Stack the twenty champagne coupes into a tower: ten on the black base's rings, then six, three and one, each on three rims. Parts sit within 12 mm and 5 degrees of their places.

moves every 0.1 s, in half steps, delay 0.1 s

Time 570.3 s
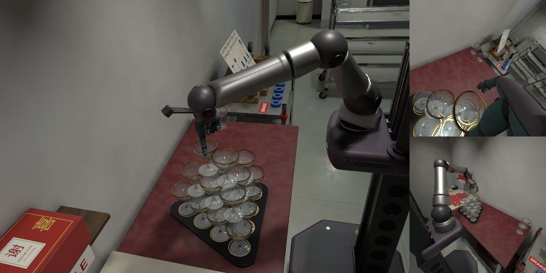C533 R490652479501600500502500600096t516490624i524604625m507604626r490541563l478540557e577581469

R497472571500486500500
R495500600500486500500
R495524623500486500500t499505502i500499501r500499501
R496536632500486500500t500510502i500496501m500497500r500500499l501500499
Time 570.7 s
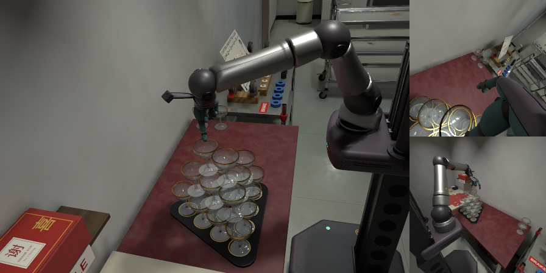C533 R489645488502600500494501600096t516490624i524604625m507604626r490541565l478540559e579576474

R495542635500484500500t500504501i500499500m499500500r500499501l501500501
R495544635501484502500t500507501i500498500m500498500r500500499l501500500
R495548635501484502500t500509502i500499501m500496501r500500497l500500497
R495548635499486503500t500512502i500498500m500494500l500500497
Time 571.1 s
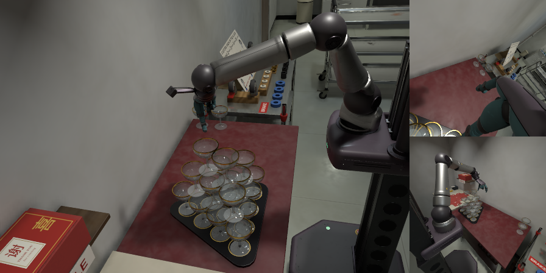C533 R488652510502600500485501599089t515496625i523598627m506603626r490540565l479539559e579573481

R495550635499486503500t500508501
R495550635501486502500t500488497i500505498m500502499r500500502l500500502
R495550635501486502500l500500502
R495550635501486502500i500505499
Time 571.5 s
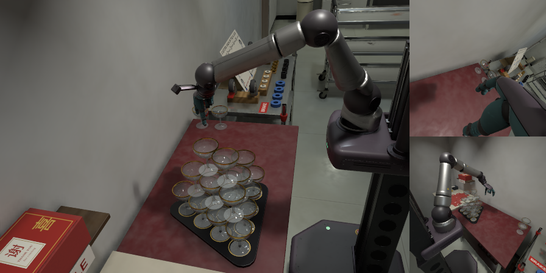C533 R486660532501600499477501597077t515505627i523596627m506598626r491540563l479540557e575573488

R495550635501484502500r499500502l500500501
R495552635500484500500l500500501
R495550635500484500500r500500501
R495552635499486503500
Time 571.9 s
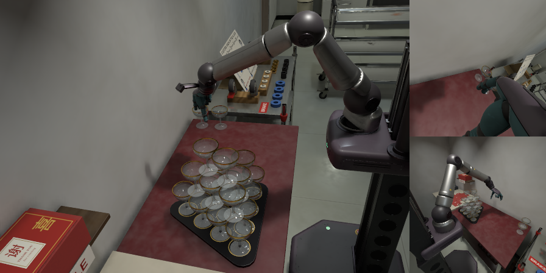C533 R485669554501600500469501595094t515493624i524602625m506601625r490540566l479540559e568576498

R495550635499486503500
R494552633499486503500
R494550633501486502500
R495552635501486502500
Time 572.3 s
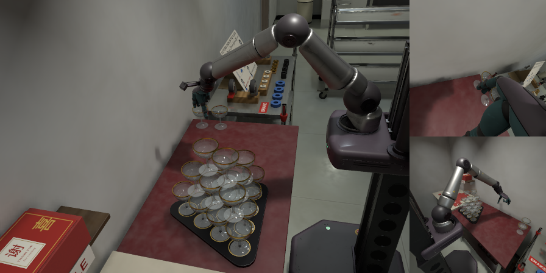C533 R483678576501600499461501592094t515492624i523601626m506601625r490540566l478540559e562581511

R495552635501486502500
R494552633501484502500
R494552633501484502500
R494554633501484502500
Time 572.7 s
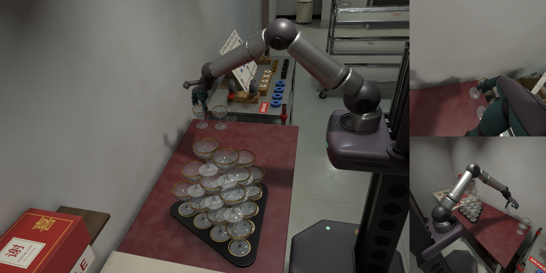C533 R482686598501600500453501588094t515492624i523601626m506601625r490540566l478540559e557589529

R494554633499486503500
R494554633499486503500
R495554628499486503500
R496552620501486502500
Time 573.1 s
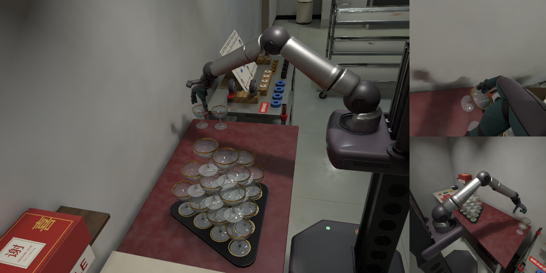C533 R480696620501600500446501584094t515492624i523601626m506601625r490540566l478540559e557601549

R496546601501486502500
R498534575501490502500
R499522547501492502500
hold
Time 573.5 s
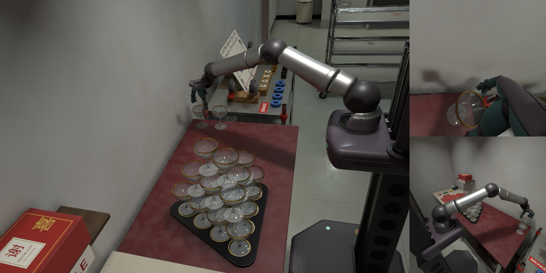C533 R480704638501600499439501580094t515492624i523601626m506601625r490540566l478540559e560617564

hold
hold
hold
hold
hold
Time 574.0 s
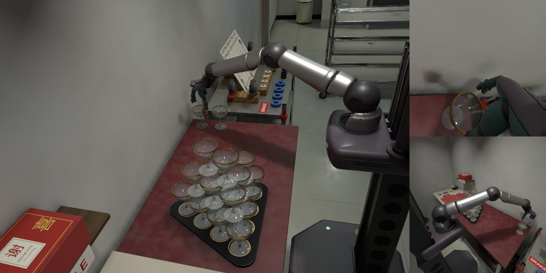C533 R479705641500600500438500578094t515492624i523601626m506601625r490540566l478540559e561621566

R501498497
R500498496
hold
R501498495
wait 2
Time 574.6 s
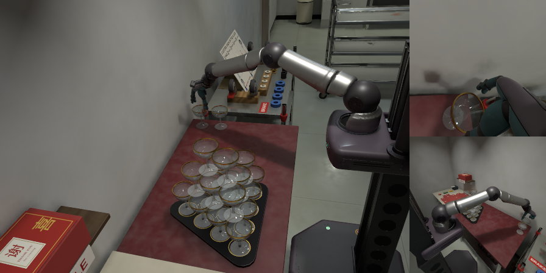C533 R479705640500600500438500578094t515492624i523601626m506601625r490540566l478540559e560620566

hold
R502512499
R500528500
R502540499
R502540499t500507500i500494500m500494500
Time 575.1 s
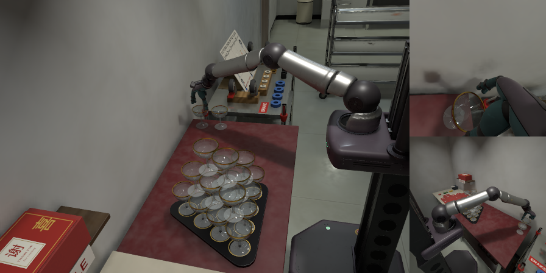C533 R479707640500600500438500578094t515492624i523601626m506601625r490540566l478540559e560621566

R501530497t500513500i500488500m500488500
R502518499t500513500m500488500
Rt500511500i500490500m500488500
Rt500508501i500499500m500499500
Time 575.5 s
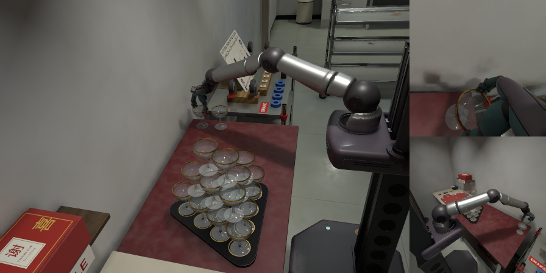C533 R479712640500600500438500578078t515500624i524593625m506593625r490540566l478540559e559625566

Rt501515501i500496501m500496500r500500497l500500498
Rt501523500i499492501m500493499l501500497
Rt501522500m500491499
Rt501522499i499488500m500488499r500500497l501501498
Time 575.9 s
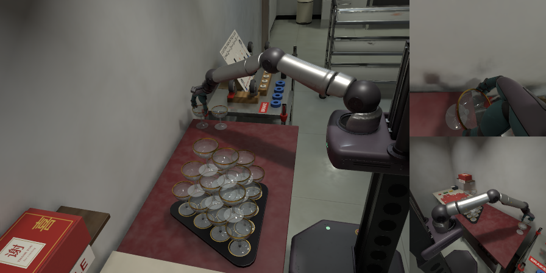C533 R479713640500600500438500578076t515502624i524594625m506593625r490540563l479540557e559625567

R502496499i499488501l500500498
R503482498r500500497l500500498
R502454496500502500500r500500497l500500498
R502418499
R502388496r500501497l500501498
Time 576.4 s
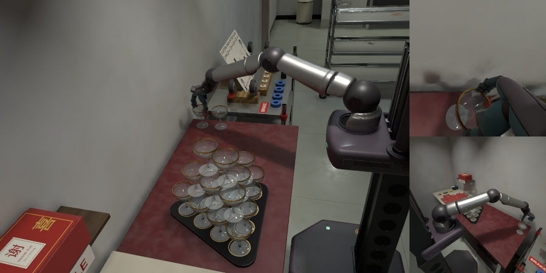C533 R479711640500600500438500579076t515502624i523593625m507593625r491540560l479540554e560624566

R502368496500502500500
R505360485500504500500
R508362470r499501499l500501498e522412474
R514378444500504500500
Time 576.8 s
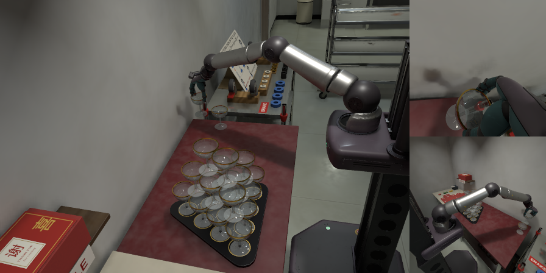C533 R479692640500600500439500579076t515502624i523593626m507593625r491541557l479541552e562612564

R520398415500504500500
R526422390r500501499
R530442372500504500500
R533456365
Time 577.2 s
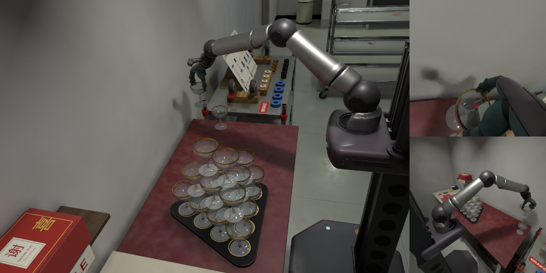C533 R481674628500600500441500581076t515502624i523593626m507593625r490542556l478542551e566594554

R534464363500504500500
R534468363499504498500
R535472362499504498500
R534474360499504498500
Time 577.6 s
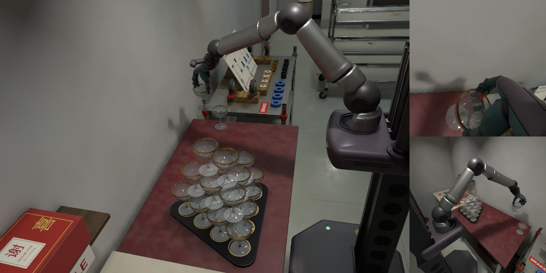C533 R486667606499600500443499582076t515502624i523593626m507593625r490542556l478542551e571579538

R534476360
R533476361500504500500
R534476363
R534478363499504498500
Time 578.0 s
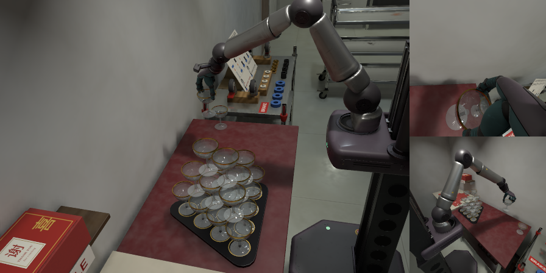C533 R492664583500600500444499583076t515502624i523593626m507593625r490542556l478542551e577570521

R534478363499504498500
R533478361499504498500e555472440
R533478361
R535480362500504500500
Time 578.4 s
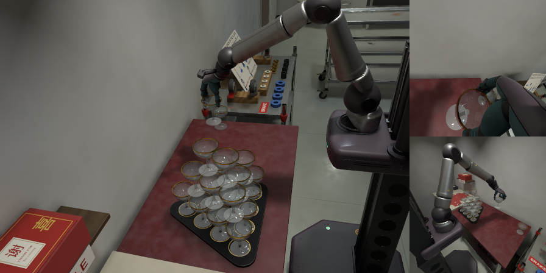C533 R497660560500600500446500584076t515502624i523593626m507593625r490542556l478542551e585564508

R535480362
R535480362500504500500
R534480363499504498500
R534482363
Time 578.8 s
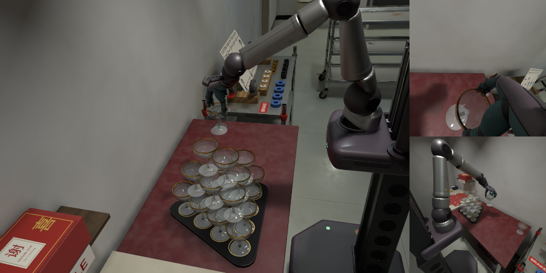C533 R502657537500600501448499585076t515502624i523593626m507593625r490542556l478542551e595560501

R534482363499504498500
R534484363
R534482363498504501500
R533484365498504501500
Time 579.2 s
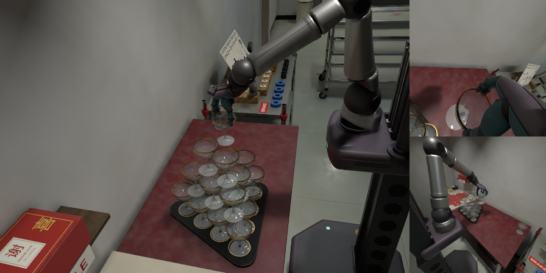C533 R507654514500600500450500587076t515502624i523593626m507593625r490542556l478542551e601559497

R532486373
R527492392500504500500
R522498418
R515500450
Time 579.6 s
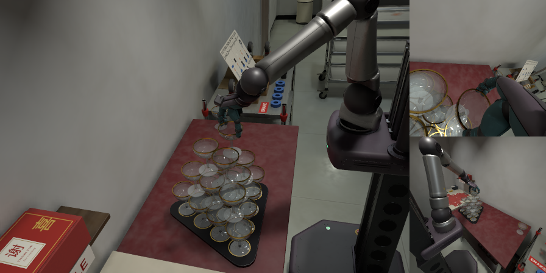C533 R512652493499600500452500588076t515502624i523593626m507593625r490542556l478542551e603559493

R509500476
R505500493499500498500
hold
hold
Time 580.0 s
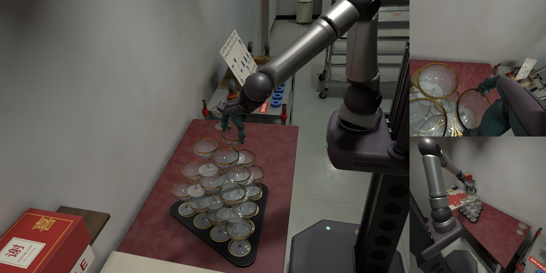C533 R513653486500600500453499588076t515502624i523593626m507593625r490542556l478542551e602560492

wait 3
R502498503
R503498505
hold
hold
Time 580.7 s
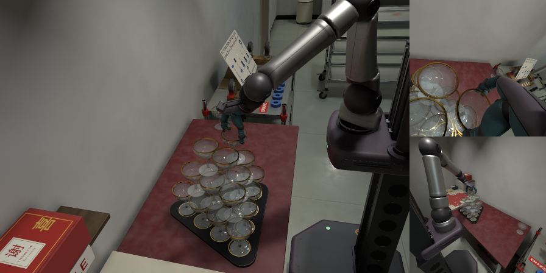C533 R513653486500600500453500588076t515502624i523593626m507593625r490542556l478542551e602560491

hold
R504498502
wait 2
R499502498
R494506494499500503500
R492514491
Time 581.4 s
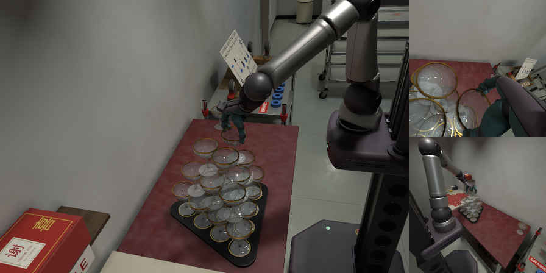C533 R514653487500600500453500588076t515502624i523593626m507593625r490542556l478542551e602560492

R493518492
R495518496
R499516498t501519500i500490501m499490500r500501500
Rt500508500i500496500m500496500
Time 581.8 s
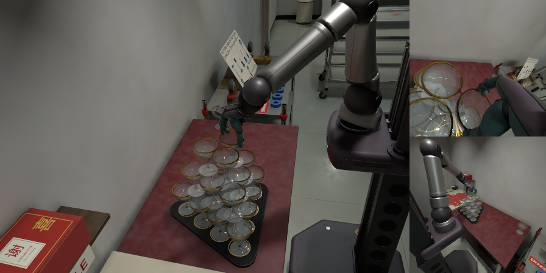C533 R512656485499600500453500588076t515502624i523593626m507593625r490542556l478542551e600561490

R503502501t500499500i500501500m500501500r500499500
Rt500497500i500503500m500503500r500499500
Rt500496500i500505500m500505500
Rt500489500i500509500m500512500r500499503l500499503
Rt500489499i500506500m500509500r500499504
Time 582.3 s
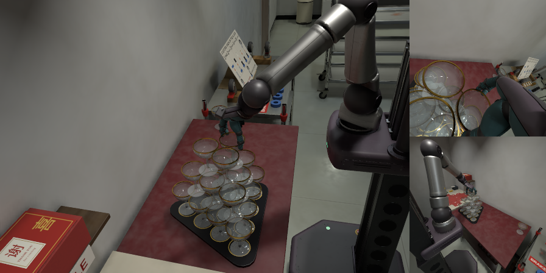C533 R512657485499600500453500588081t515499624i524596625m506595625r490542556l478542551e600561489

Rt500493500r500499508l501498506
Ri500501500l500499503
R503492501
R504480502r500500502l500500502
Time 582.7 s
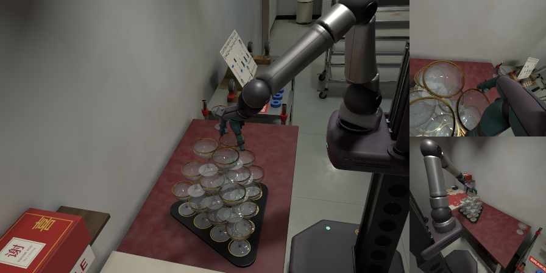C533 R512657485499600500453500588096t515489623i524603625m506604625r490541563l479540556e600561489

R502462503r500500502
R502444508498502501500
R501438522500506500500l500500502
R500450548500508500500
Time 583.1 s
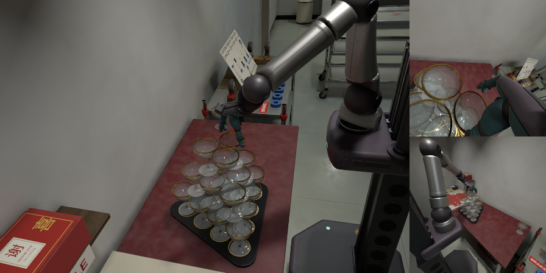C533 R512652485499600500453500588096t515489623i524604625m506604625r490541566l478540558e602560491

R499474577500508500500
R498500608500508500500l501500501
R495518628500508500500t500504501i500499500m500499500
R494528637500508500500t500508502i500497501m500496500r500500499l501500499
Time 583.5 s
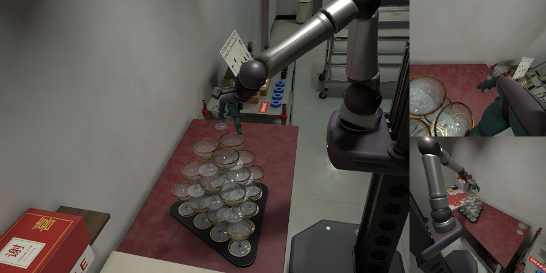C533 R511647495499600500457500590096t515490624i524604625m506604625r490541566l478540559e604558495

R495534639500508500500t500503501i500499500m500499500r500499500l500499500
R497538638500508500500t500499500i500499500m500498500
R497540638501508502500l500500501
R497540638501508502500i500503499
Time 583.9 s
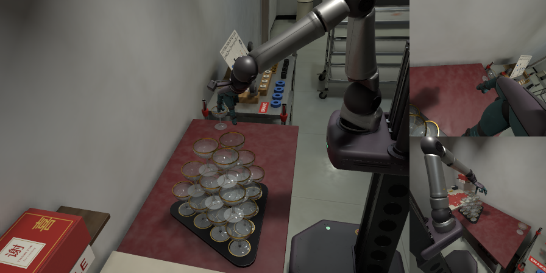C533 R510652518499600499461500592092t515494625i524600626m506602625r490540566l479539559e602558498

R496542636501508502500
R496542636500508500500
R497544638500508500500
R497544638500508500500
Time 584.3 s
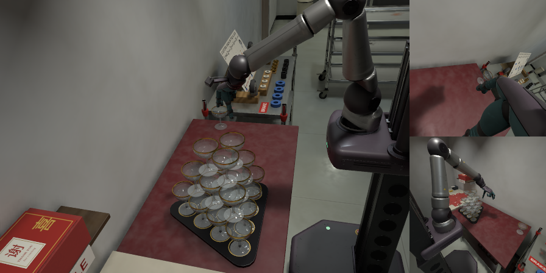C533 R509659540499600500465500594093t515492624i523600626m506601625r490540566l479539560e595560500

R496546636501508502500
R496546636501508502500i500502499
R496546636501508502500
R496548636500508500500
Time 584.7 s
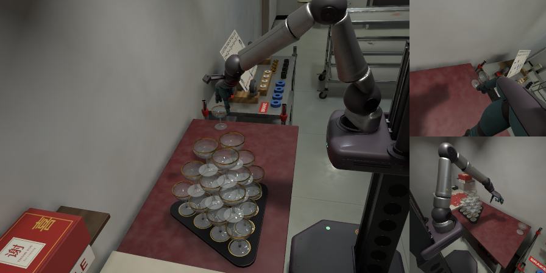C533 R508667562500600499469500595093t515492624i523600626m506601625r490540566l479539560e585564505

R497550634500508500500i501504499
R497552634500508500500
R496552632501508502500
R497554634501508502500i500501499
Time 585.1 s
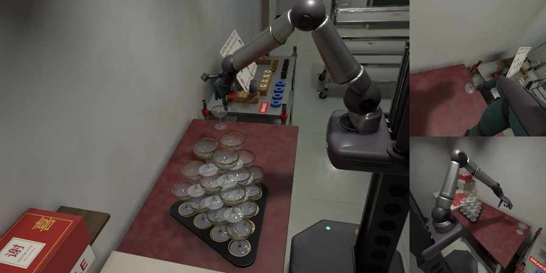C533 R506675584500600499473501596094t515492624i524601626m506601625r490540566l479539560e574571515

R496556632501508502500
R496560629500508500500
R495562628500508500500
R496566625503508501500
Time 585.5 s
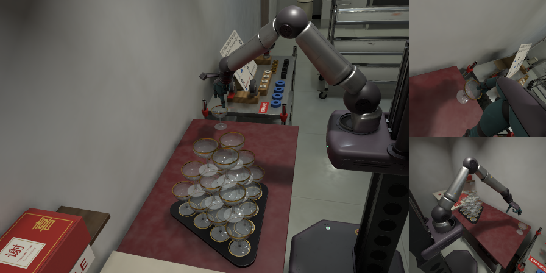C533 R505684606500600499478501598094t515492624i524601625m506601625r490540566l479539560e565581529

R496570620503508501500
R498576608501508502500
R498574589501508502500e480584574
R499564558e484566553
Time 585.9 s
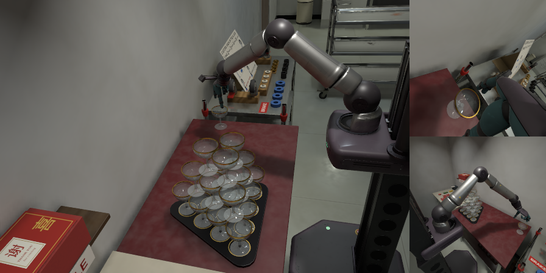C533 R504696626500600500482500598094t515492624i524601625m506601625r490540566l479539560e559594544

R499546531501504502500
R502524511
R501510502500502500500
hold
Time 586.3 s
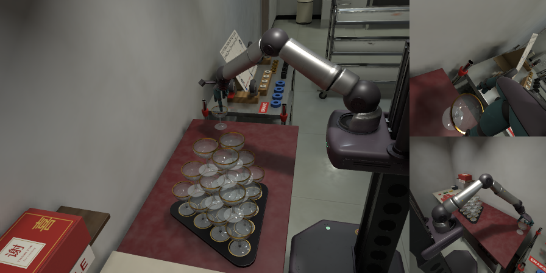C533 R504705634500600499485500599094t515492624i524601625m506601625r490540566l479539560e557603551

hold
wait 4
R502498496
hold
hold
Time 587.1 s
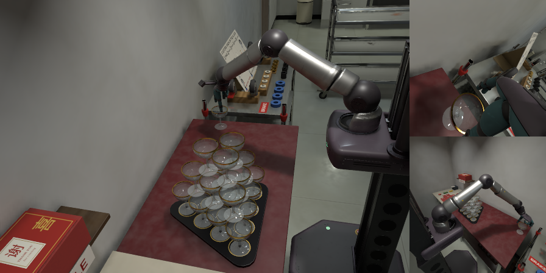C533 R504705634500600500486500599094t515492624i524601625m506601625r490540566l479539560e557603551

hold
R502512499
R500528500
R500540500
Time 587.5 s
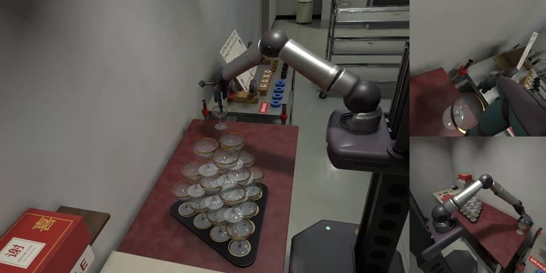C533 R504706634500600500486500599094t515492624i524601625m506601625r490540566l479539560e557603551

R500540500t500505500i500493500m500494500
R502530499t500511500i500487500m500488500
R503520498t500511500i500487500m500488500
Rt500510499i500499500m500488500
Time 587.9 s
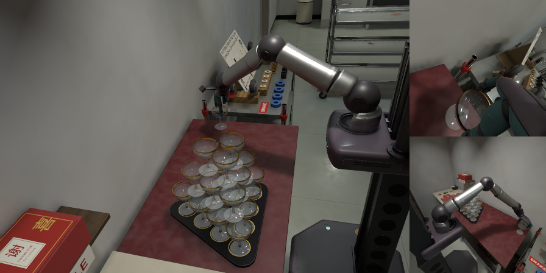C533 R504712634500600499486501599079t515499625i524593625m506593625r490540566l479539560e555607551

Rt500505501i499498501m500499500r500501499l500500499
Rt500513502i499494501m500497500r500500497l500500497
R502502499t500520502i499488501m500493500
Rr500500497l501500497
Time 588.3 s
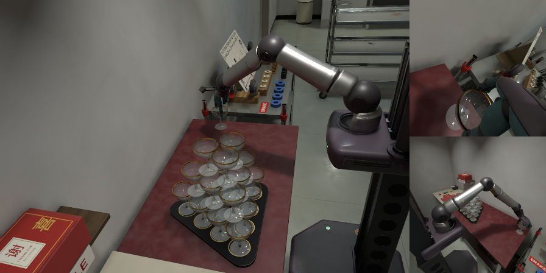C533 R504713634500600500486500599077t515500625i524592626m506592625r490540564l479539558e555608551

Rt501521500i499488500m500490499r500500497l501501497
R503494498t501520500r500500497
R503480494i499488500r500500497l500500498
R502458476r500500497l500500498
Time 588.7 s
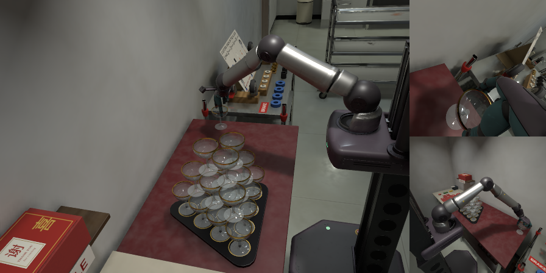C533 R504713634500600499486501599075t515501625i524592625m506591625r491540561l479540555e555608551

R499430450
R499414419r500501498l500501498
R499406399502500499500
R501406386
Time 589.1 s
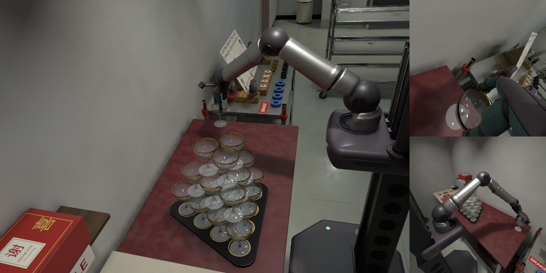C533 R504702625499600500486500599075t515501625i524592625m506591625r491540558l479541553e556600545

R500408380r499501499l500501499
R500410377
R502412376e545426414
R501412374r500501499l500500499
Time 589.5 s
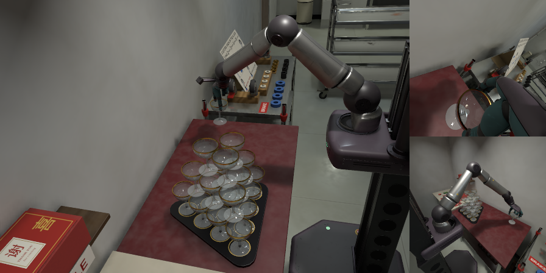C533 R503688606500600501486499599075t515501625i524592625m506591625r490541557l478542552e560586529

R502414376
R501414374
R501416374
R500416373
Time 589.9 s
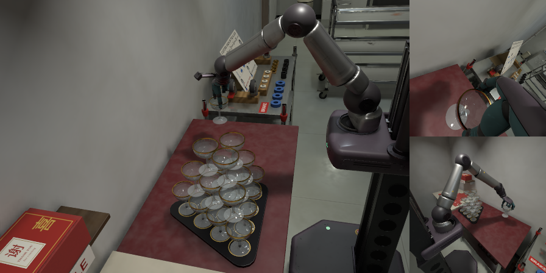C533 R503674585500600501486499599075t515501625i524591625m506591625r490542556l478542551e569575515

R500418373
R500418373
R500420373
R500420373
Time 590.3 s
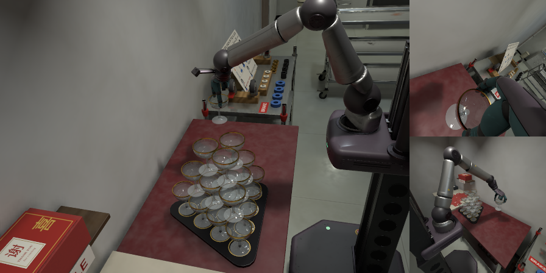C533 R503660564500600501486499599075t515501625i524591625m506591625r490542556l478542551e579567504

R500420373
R502420372
R502422372
R501424370
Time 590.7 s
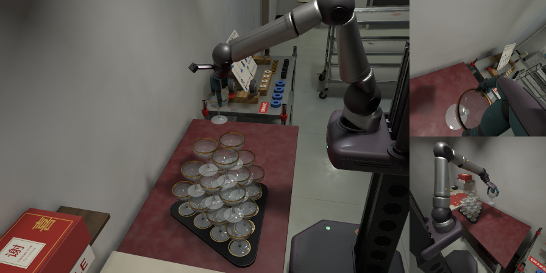C533 R503647543500600501486499599075t515501625i524591625m506591625r490542556l478542551e589563499

R500426368
R502428367
R502430367
R502432367
